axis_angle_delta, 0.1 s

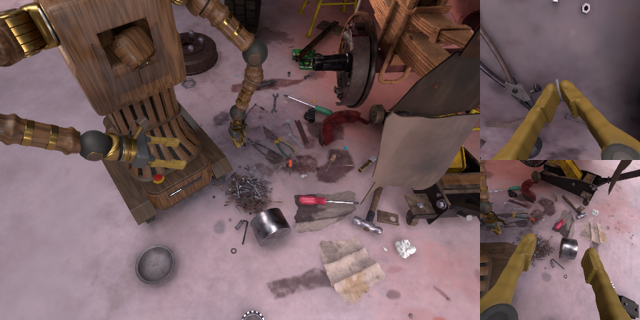R 422 -39 544, 22 82 -53, 96 -29 -5, 64. L 153 354 59, 0 0 -100, 0 -100 0, 2. Camera 948 -193 1190, -50 35 -80, 58 81 -1

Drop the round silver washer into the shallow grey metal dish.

right position: 0.0 0.0 0.0
left position: 0.0 0.0 0.6; rotation: -0.45 0.88 -0.15 0.1; gripper: 0.0
